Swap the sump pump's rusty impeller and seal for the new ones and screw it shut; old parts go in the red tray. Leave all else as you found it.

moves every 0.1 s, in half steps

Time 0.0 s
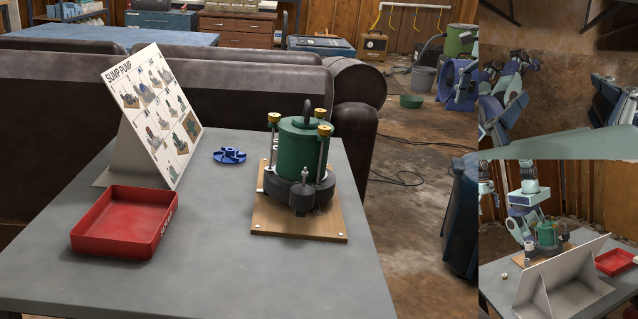C524 R643571503500600499473501596138e658451433

hold
B501498499
B505495497
B511489495
B517483492
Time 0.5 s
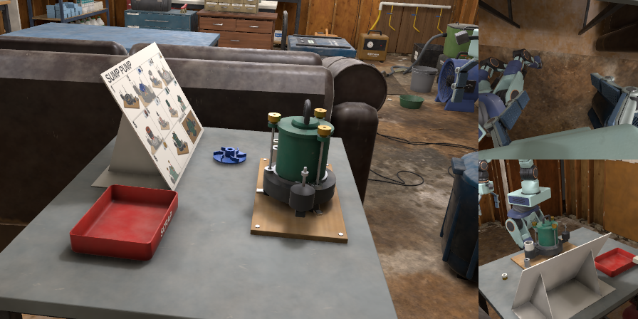C524 R641571506500600499474500596138e656451435

B521478489
B525474486
B529470485
B532467483
B533465482
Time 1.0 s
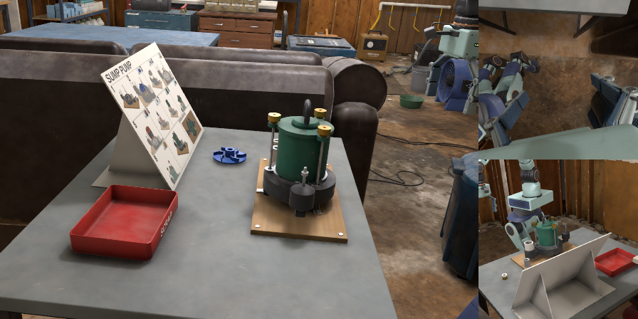C524 R628571519500600499479501598138e640451446

B535463482
B535463482
B534464482
B534465482
B532467483
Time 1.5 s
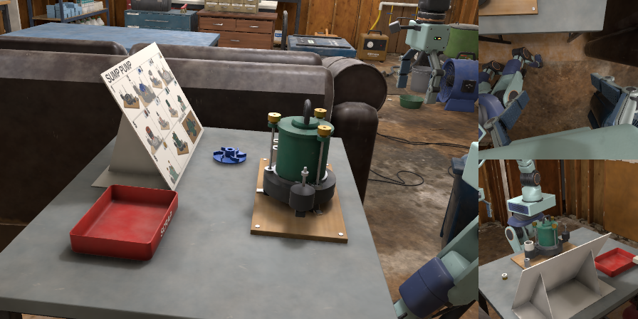C524 R613571537500600499486501599138e620451464

B529470485
B524474487
B520478489
B516484492
B511489494
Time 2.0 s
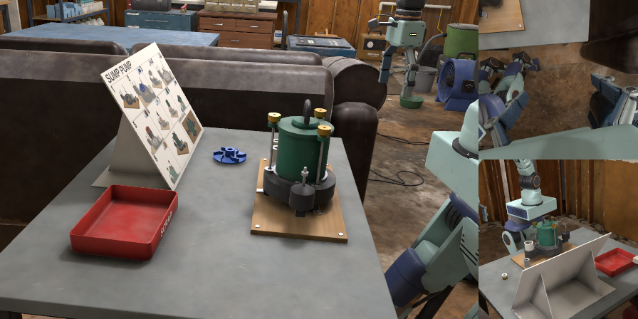C524 R605571549500600499490501600138e608451476

B506494497
hold
hold
hold
hold
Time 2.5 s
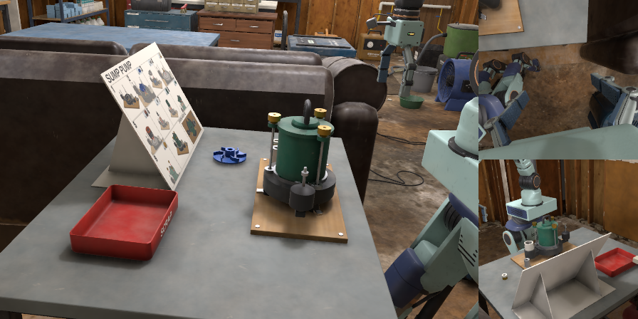C524 R604571549500600499490501600138e606451477

R497498497500504500460
R481490482500528500460
R462480464501554499460
R440472446503580500460
R429466434501598501460
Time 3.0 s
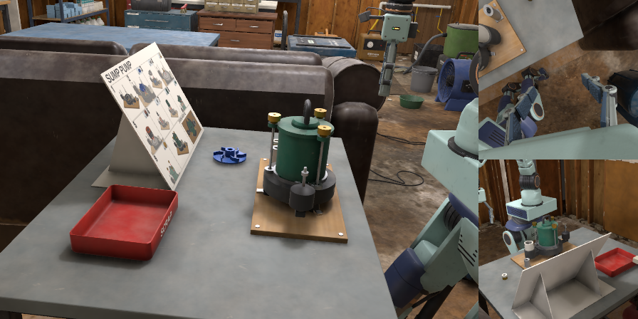C524 R595567540500600501537499593099e605448469

R428464433499604501460
R428466433499602501460
R427466431499604501464
R430464432497604503500
R428464433497606503500
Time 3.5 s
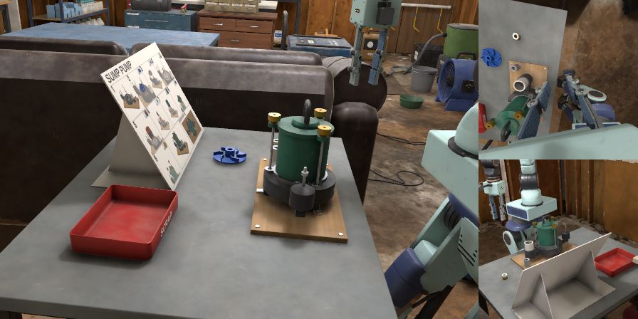C524 R575557522500600501598500522041e608444453

R429466434499602501500
R428466433499602501500
R428464433499606501500
R428464433499604501500
R428466433498604504500
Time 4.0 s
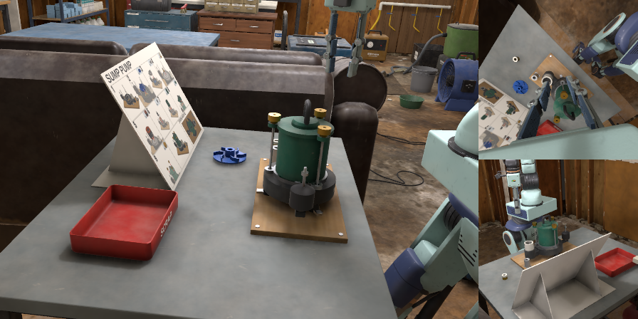C524 R556547503501600501574500433041e612443446

R437472443498600504500
R452480457499596501500
R465496467499584501500
R469514472499568501500
R476526476499554501500
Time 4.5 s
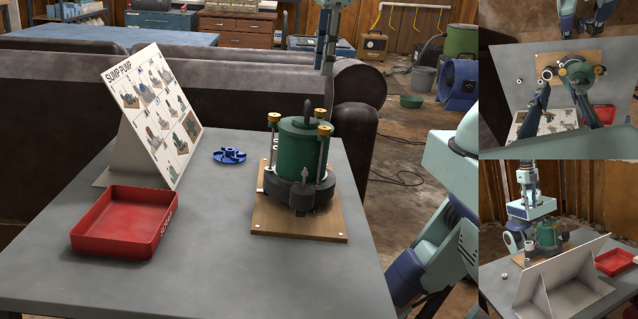C524 R545546493500600500506500400041e611443444

R485534487499546501500
R495530494499534501500
hold
hold
hold
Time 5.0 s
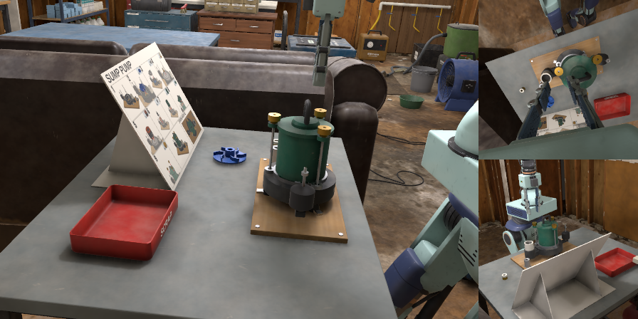C524 R544550491500600500487500401041e609443446

hold
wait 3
R501516499
R506534497
R509542495
R509544495
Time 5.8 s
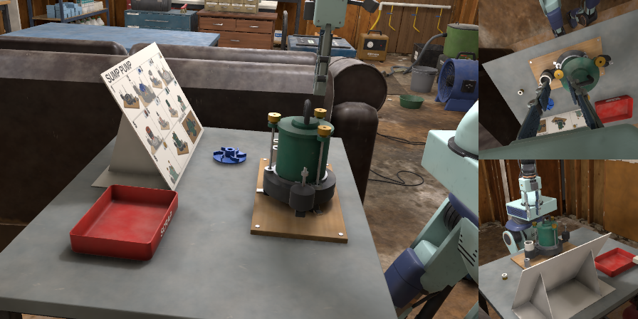C524 R545556491500600500487500401041e607443446

R509542495
R507540496500502500500
R506538497
R501534499
R500524500
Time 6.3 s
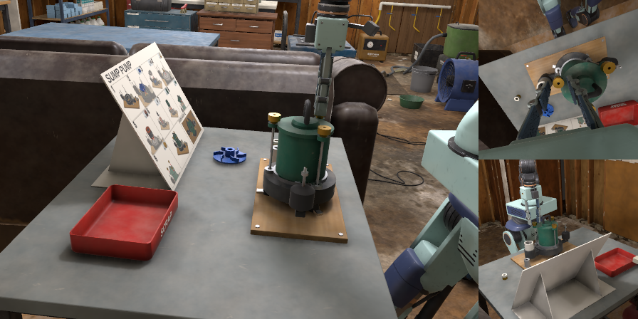C524 R546567490500600500486500401041e603444449

R500512500
R500504500
hold
R500500500500500500473
hold
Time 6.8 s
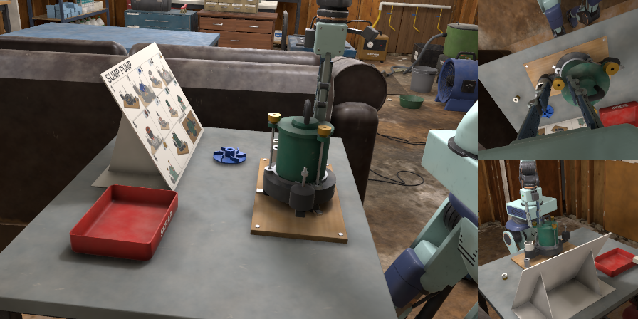C524 R546569490500600500486500401038e602444449

hold
hold
hold
hold
hold
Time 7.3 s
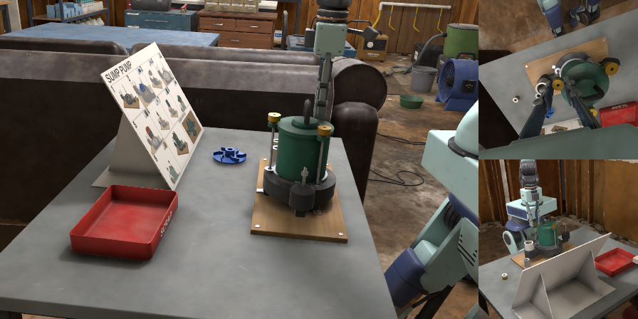C524 R546569490500600499486500401025e602444449

hold
R501500501503450500500
R501500501503402500500
R500500503501384499500
R500500503501382499500
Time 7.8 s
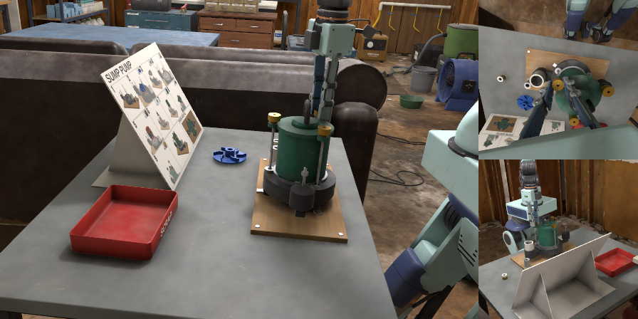C524 R546569489500600500542500409025e602444449

R500498503501380499500
R501498504501378499500
R500498506501382501500
R500498506501380501500
R498498504503380500500
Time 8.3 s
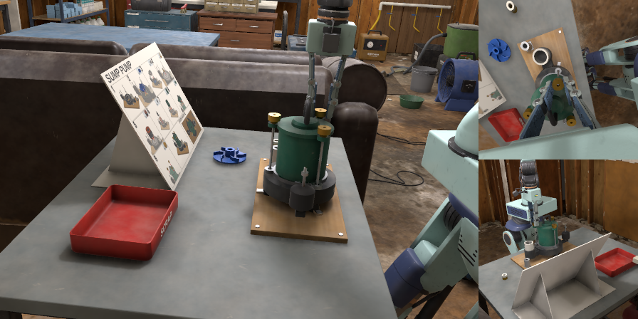C524 R547569489500600499600500497025e603444450

R498498504503380500500
R497498506503380500500
R497498506503382500500
R497498506503380500500
R496498504503380500500
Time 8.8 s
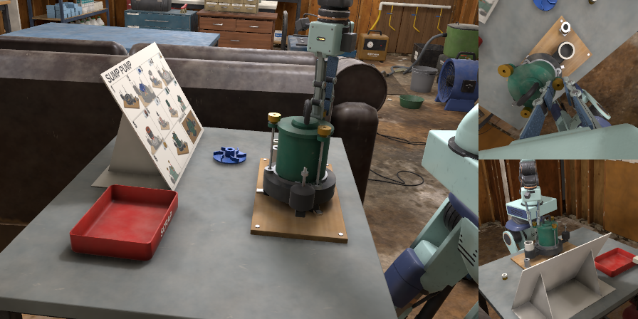C524 R547569489500600499547500588025e603444450

R496498504503382500500
R496498504501380501500
R494498503501380501500
R496498501501380501500
R496498501501382501500
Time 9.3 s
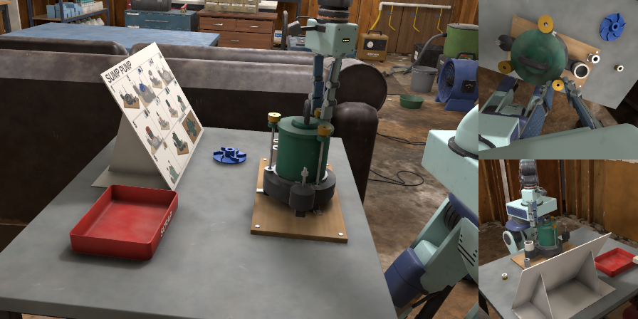C524 R547569490500600499442501581025e603444450

R496498501501382501500
R497498500501382501500
R497498500501382501500e508500506
R497498500501380501500
R497498500501388501510
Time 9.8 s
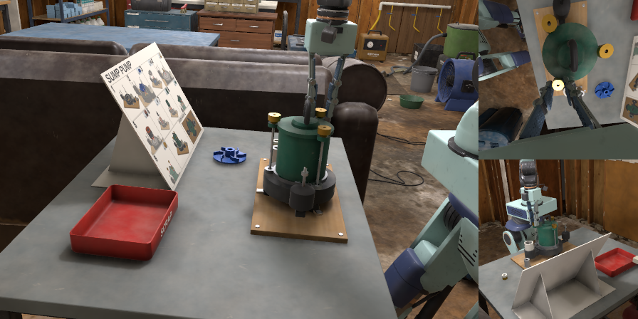C524 R547569490501600500401500484025e604444452

R499498499501430501508
R500498500501474501500
hold
R500500500500508500500
R500500500500550500500
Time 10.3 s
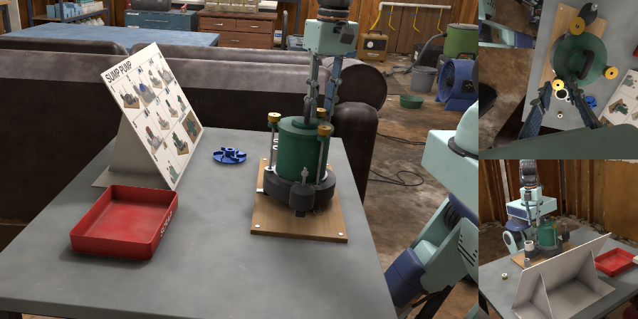C524 R546568490500600500410500456033e604444451

R500500500500594500500
R500500500499616501500
R500500500499620501500
R500500500500618500500
R500500500500618500500
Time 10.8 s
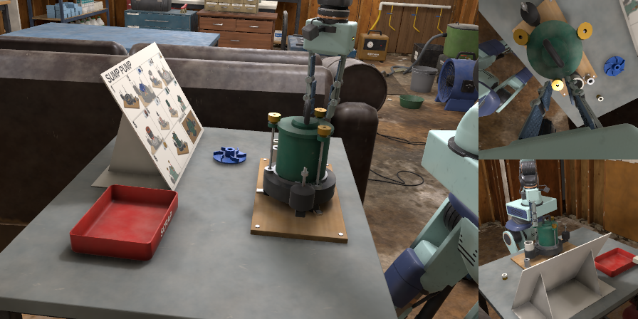C524 R547568490500600500415500552033e604444451

R500500500499620501500
R500500500499620501500
R500500500500618500500
R500500500500616500500
R500500500499620501500
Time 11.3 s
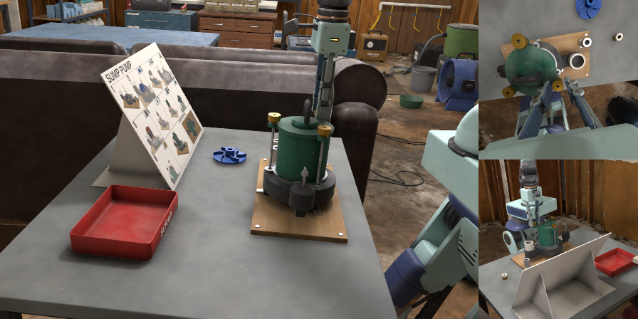C524 R546568490500600500509500600033e604444450

R500500500499618501500
R500500500500616500500
R500500500500618500500
R500500500499618501500
R500500500499618501500
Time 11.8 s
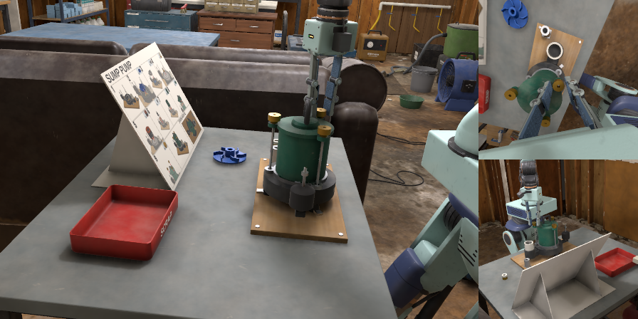C524 R546568490500600500593500537033e603444450

R500500500500620500500
R500500500500620500500
R500500500499618501500
R500500500499618501500
R500500500500618500500
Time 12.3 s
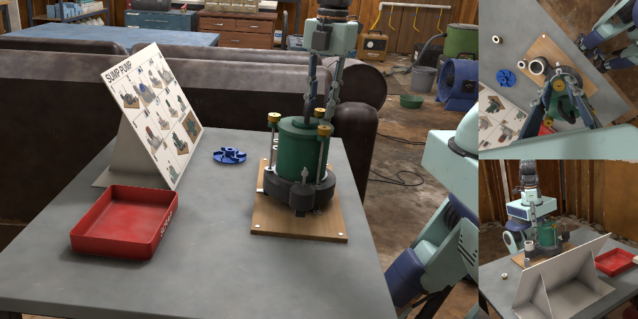C524 R546568490500600500574500433033e603444449

R500500500500618500500
R500500500500618500500
R500500500500610500481
R500500500500568500500
R500500500500526500500
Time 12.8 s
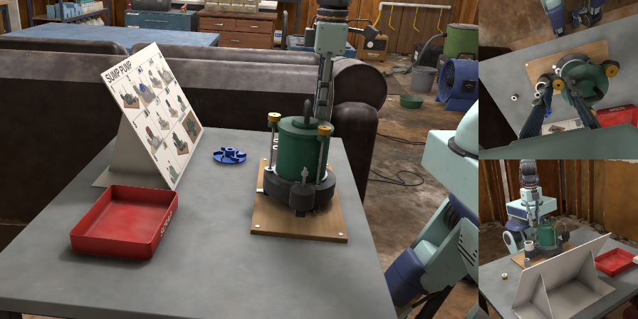C524 R546568490500600500488500401026e602444449

hold
hold
hold
R500500503501490501500
R500500503501450501500
